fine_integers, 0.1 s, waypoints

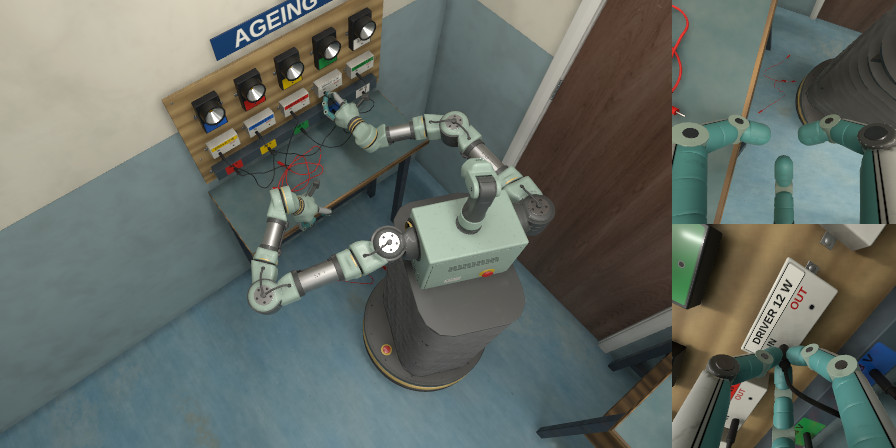R 681 261 1019, 91 40 -2, -2 -1 -100, 5, tips 0 -10 146, 10 6 146, -9 5 145. L 279 384 916, 20 -43 -88, -38 -86 33, 29, tips 0 23 132, 20 -11 132, -20 -12 132. Base. Camera -464 432 2298, 45 -6 -89, -21 -98 -3
68052,26081,101909,-13970,9063,-8927,538,0,-1025,14578,968,587,14592,-928,489,14526,27939,38420,91622,26704,-4811,3966,2934,0,2267,13226,1971,-1065,13216,-1979,-1160,13233,0,0,0

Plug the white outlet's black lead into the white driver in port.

68020,26114,101935,-13958,9049,-8929,0,0,-23,14027,-333,-160,13743,370,-208,13728,26960,38627,91122,26747,-4815,3904,2989,0,2390,13307,1974,-1048,13178,-2055,-1158,13238,-29,-25,-3
